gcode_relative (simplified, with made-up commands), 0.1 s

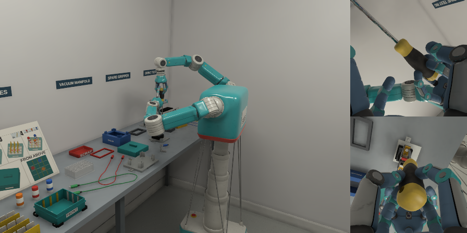R 470 -21 1196, -1 -11 -99, -84 54 -5, 22, tips 0 -15 123, 21 0 123, 0 21 122, -18 0 122. L 458 23 1149, 20 -98 5, 98 20 -4, 65, tips 0 39 123, 97 0 108, 0 -39 123, -96 0 108. Base. Camera -329 1670 1549, 36 -89 -27, -92 -39 4

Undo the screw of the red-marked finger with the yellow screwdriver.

T1 G91 G1 X0.1 Y-4.9 Z1.6 A0.0 B0.0 C-1.8 S8.0
T1 M100 (thumb) 1.0 -0.4 0.4
T2 G91 G1 X-3.5 Y16.2 Z1.3
